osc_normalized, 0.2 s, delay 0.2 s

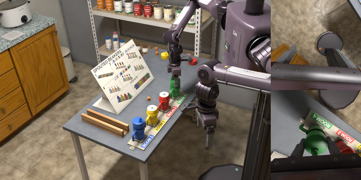R 314 -327 118, 0 0 -100, 4 100 0, 58. L 342 311 299, 0 0 -100, 0 -100 0, 110. Base. Camera 656 1202 1183, -6 -81 -58, -99 12 -8

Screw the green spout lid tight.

[0.000, -0.001, -0.003, -0.001, 0.000, -0.694, 0.07, 0.000, 0.000, 0.000, 0.000, 0.000, 0.000, -1.00, 0.000, 0.000, 0.000]
